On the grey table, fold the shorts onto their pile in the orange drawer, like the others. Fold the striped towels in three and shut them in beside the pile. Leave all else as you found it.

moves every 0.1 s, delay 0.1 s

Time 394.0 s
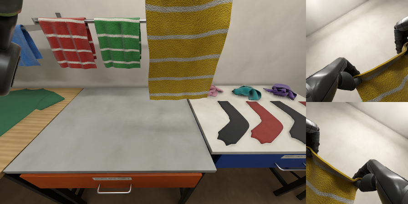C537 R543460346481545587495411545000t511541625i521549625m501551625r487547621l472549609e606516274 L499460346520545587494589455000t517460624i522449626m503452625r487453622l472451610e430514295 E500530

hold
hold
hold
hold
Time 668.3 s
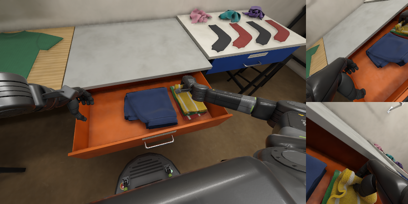C559 R554647372497594535496465594003t509532624i521549625m503552628r487548622l473549609e616583287 L439600301513598486505485401061t515491624i521415625m504415625r488415621l472413609e368537240 E486552

hold
R500499500
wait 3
R500499499501499500500
R500499499501498500500
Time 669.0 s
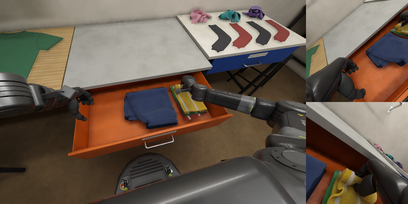C559 R554648372497594535496465594003t509532624i521549625m503552628r487548622l473549609e616584287 L439600301513598486505485401061t515491624i521415625m504415625r488415621l472413609e368537240 E486552

R500499500500496500500
R500499500500494501500
R501499500500492501500
R501499500500491500500
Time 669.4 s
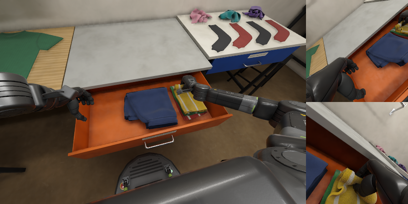C559 R554648372494594534489465593003t509532624i521549625m503552628r487548622l473549609e617583287 L439600301513598486505485401061t515491624i521415625m504415625r488415621l472413609e368537240 E486552

R501499501500491500500
R501499500500491500500
R501498500501491500500
R501498500501492500500
